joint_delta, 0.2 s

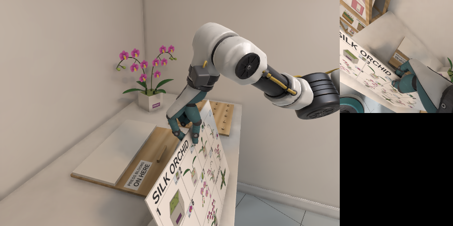R joints 29 43 86 29 -106 42, 450 -520 1060, -24 26 -93, 60 -72 -36, 0, tips 15 41 124, 23 54 124, 8 52 124, -10 43 55, -22 41 51. Torso joints 456. Base. Camera 702 -222 1333, -47 -75 -46, -85 52 2

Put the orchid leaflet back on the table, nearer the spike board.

R580469360470511427500t500524489i498490495m497488494r500500500l500500500 B500500500
